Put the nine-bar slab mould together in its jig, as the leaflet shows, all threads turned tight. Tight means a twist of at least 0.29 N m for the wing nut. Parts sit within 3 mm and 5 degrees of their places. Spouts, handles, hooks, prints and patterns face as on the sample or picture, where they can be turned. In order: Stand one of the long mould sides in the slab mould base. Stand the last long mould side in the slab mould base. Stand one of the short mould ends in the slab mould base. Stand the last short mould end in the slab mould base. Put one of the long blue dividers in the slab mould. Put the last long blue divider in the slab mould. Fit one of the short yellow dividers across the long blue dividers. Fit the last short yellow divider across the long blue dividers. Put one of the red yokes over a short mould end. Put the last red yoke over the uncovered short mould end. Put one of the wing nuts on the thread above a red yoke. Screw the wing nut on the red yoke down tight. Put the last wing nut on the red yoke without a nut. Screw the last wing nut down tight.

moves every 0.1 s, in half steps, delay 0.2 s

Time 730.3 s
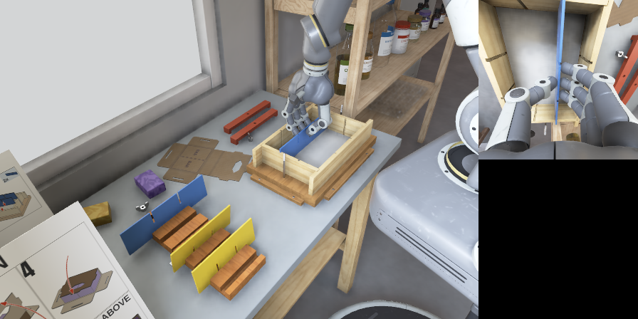C538 R538644465494600506425492566003t500486675i530513678m500513678r470513678e560495407

R500470500t500498501i500502501m500502501r500502501
Rt500498501
R499496501t500498501
R500500500t500498500m500501500
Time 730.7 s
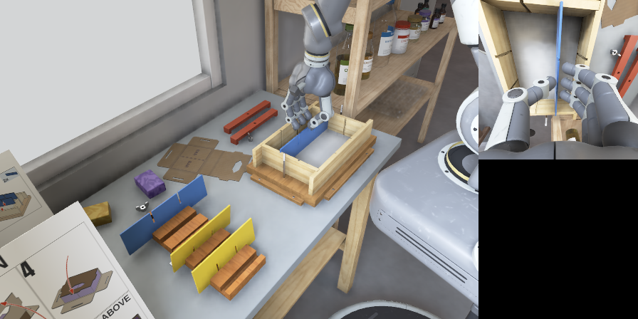C538 R538638464494600506425492566009t500484675i530516678m500515678r470516678e563492403

hold
Rt500499500
hold
R499492501
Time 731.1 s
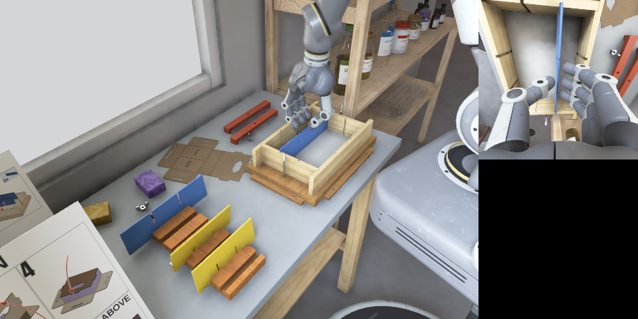C538 R538638464494600506425492566012t500482676i530516678m500516678r470516678e563492403

R496480499
R479474485
R452476467
R427482451
R414492442
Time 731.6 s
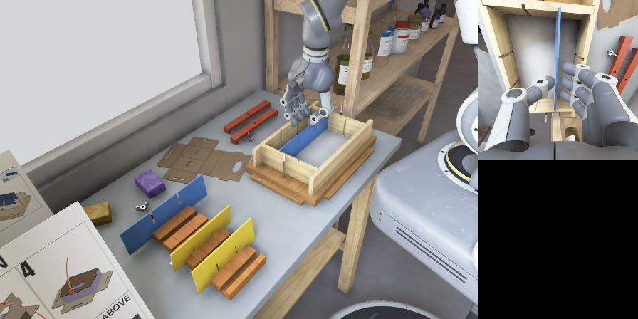C538 R536635463494600506425492566012t500482676i530516678m500516678r470516678e564490400

R412498439
R412502439e463506466
R409502439e463508466
R410500437e464508471
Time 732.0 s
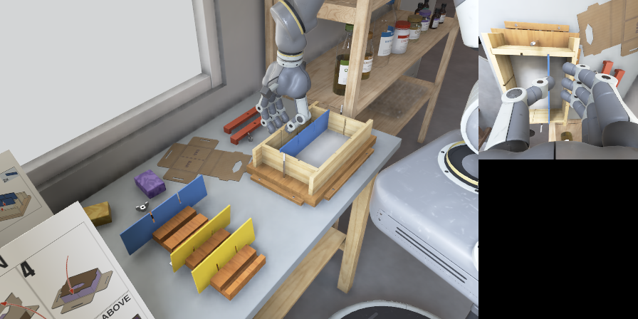C538 R518632451494600506425492566012t500482676i530516678m500516678r470516678e558490392

R410498437e466510472
R410500437500498503500e464512471
R409502439
R409500439
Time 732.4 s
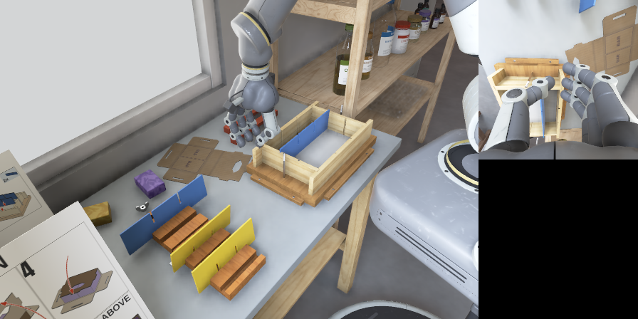C538 R498632437495600506426492566012t500482676i530516678m500516678r470516678e550492385

R412500439
R412498439
R410500440
R410500440
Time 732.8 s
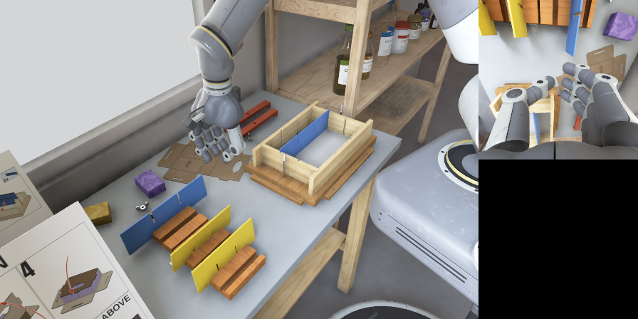C538 R478632423494600506425491566012t500482676i530516678m500516678r470516678e541496378

R410502437
R412504439500500503500
R429516450
R453536468
